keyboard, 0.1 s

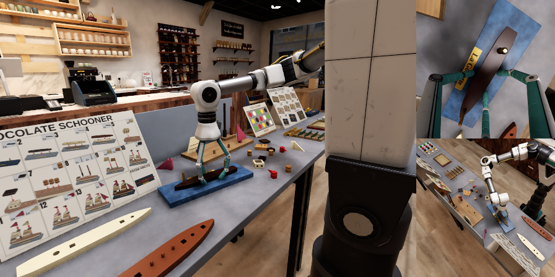R -6 352 665, 1 100 1, 53 0 -85, 62, tips 0 -38 200, 32 19 199, -32 19 199. Base. Camera 386, -1 30 95, 100 3 0

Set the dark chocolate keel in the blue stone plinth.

> r6 z3
